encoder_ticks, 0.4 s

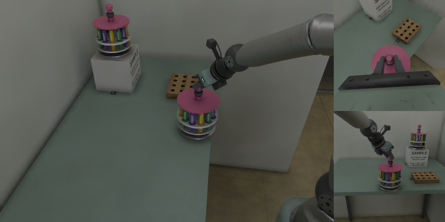R joints 50 3 5 122 0 14 -1, 406 -368 203, 47 -47 -75, -70 -71 0, 26. Torso joints 464. Base. Camera 378 486 767, 13 -77 -62, -99 -15 -2
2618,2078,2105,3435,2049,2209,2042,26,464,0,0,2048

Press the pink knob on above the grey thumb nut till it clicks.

2614,2102,2102,3442,2041,2192,2050,17,463,0,0,2048
